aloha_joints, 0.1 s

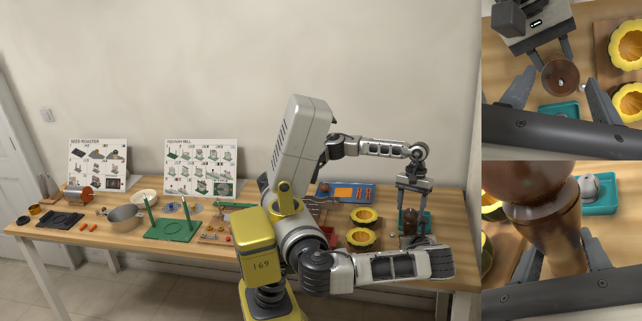R joints 85 9 -125 74 -127 -14 -142, 512 136 70, 24 87 -42, 97 -26 0, 47. L joints 98 27 -98 68 -67 92 79, 511 132 192, -21 -16 -97, -62 78 0, 65. Torso joints 406. Base. Camera -162 -960 1080, 9 89 -45, 97 -18 -16
[1.712, 0.466, -1.706, 1.187, -1.168, 1.606, 1.383, 0.59, 1.490, 0.150, -2.180, 1.288, -2.221, -0.236, -2.473, 0.43, 0.406, 0.000, 0.000, 0.000]

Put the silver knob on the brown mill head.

[1.776, 0.539, -1.706, 1.245, -1.163, 1.636, 1.511, 0.59, 1.489, 0.150, -2.179, 1.288, -2.221, -0.234, -2.474, 0.34, 0.406, 0.000, 0.000, 0.000]
